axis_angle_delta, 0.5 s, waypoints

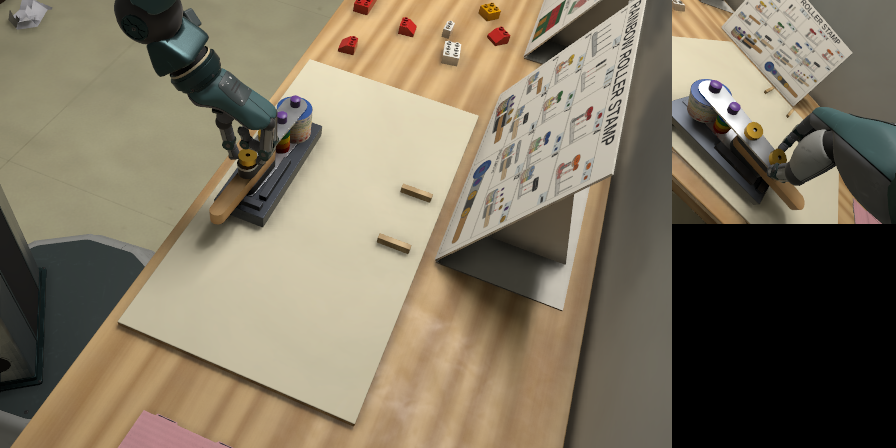R 383 -162 107, 0 0 -100, 87 -49 0, 13, tips 14 28 125, 15 65 126, 7 45 70. Base. Camera 289 -805 763, 22 59 -78, 97 -24 10

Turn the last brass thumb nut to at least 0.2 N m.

position: 0.0 0.0 0.0; gripper: 1.0; thumb: -1.5 0.3 -0.1; index: 1.4 -0.3 -0.1; middle: 0.0 0.0 0.0
base: 0.0 0.0 0.0
